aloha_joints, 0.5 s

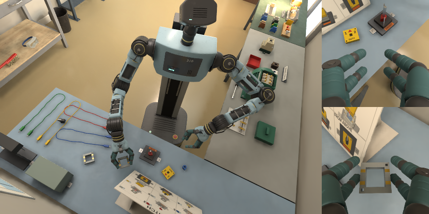R joints 23 22 -14 92 37 -65 75, 623 -198 102, 62 33 -71, 47 -88 0, 51, tips 19 -34 131, 19 34 131, -19 35 132, -19 -36 132. L joints 44 66 -61 123 75 -46 80, 453 121 139, 33 -58 -74, -87 -50 0, 30, tips 19 23 131, 19 -23 131, -19 -23 131, -19 23 131. Torso joints 706. Base. Camera 869 -59 1119, -53 -1 -85, -17 98 10
[0.768, 1.148, -1.068, 2.146, 1.303, -0.802, 1.393, 0.27, 0.019, 0.023, 0.131, 0.019, -0.023, 0.131, -0.019, -0.023, 0.131, -0.019, 0.023, 0.131, 0.395, 0.382, -0.242, 1.602, 0.652, -1.135, 1.313, 0.46, 0.019, -0.034, 0.131, 0.019, 0.034, 0.131, -0.019, 0.035, 0.132, -0.019, -0.036, 0.132, 0.706, 0.000, 0.000, 0.000]

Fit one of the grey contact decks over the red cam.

[0.768, 1.147, -1.068, 2.146, 1.302, -0.802, 1.393, 0.27, 0.019, 0.024, 0.131, 0.019, -0.023, 0.131, -0.019, -0.023, 0.131, -0.019, 0.024, 0.131, 0.298, 0.164, -0.391, 1.917, 0.006, -1.385, 1.927, 0.46, 0.019, -0.034, 0.131, 0.019, 0.034, 0.131, -0.019, 0.032, 0.131, -0.019, -0.032, 0.131, 0.706, 0.000, 0.000, 0.000]
